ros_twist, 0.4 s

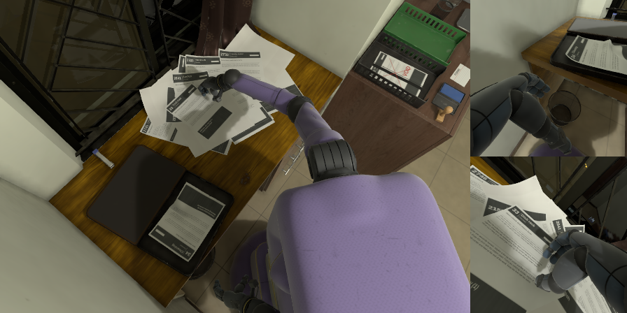R 314 -768 49, 1 0 -100, 71 -70 0, 32, tips 16 16 106, 26 64 106, 7 64 106. L 309 -20 21, -15 -57 -81, -96 -10 25, 83, tips 17 11 104, 26 -92 107, 7 -92 107. Camera 364 -20 1124, -10 -39 -92, -99 13 6

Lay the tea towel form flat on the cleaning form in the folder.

right_twist: {linear: {x: 0.001, y: -0.001, z: -0.058}, angular: {x: 0.00, y: 0.00, z: 0.00}}
right_gripper: {position: 0.032}
right_thumb: {thumb_x: 0.000, thumb_y: 0.000, thumb_z: 0.000}
right_index: {index_x: 0.000, index_y: 0.000, index_z: 0.000}
right_middle: {middle_x: 0.000, middle_y: 0.000, middle_z: 0.000}
left_twist: {linear: {x: 0.000, y: 0.000, z: 0.000}, angular: {x: 0.00, y: 0.00, z: 0.00}}
left_gripper: {position: 0.083}
left_thumb: {thumb_x: 0.000, thumb_y: 0.000, thumb_z: 0.000}
left_index: {index_x: 0.000, index_y: 0.000, index_z: 0.000}
left_middle: {middle_x: 0.000, middle_y: 0.000, middle_z: 0.000}
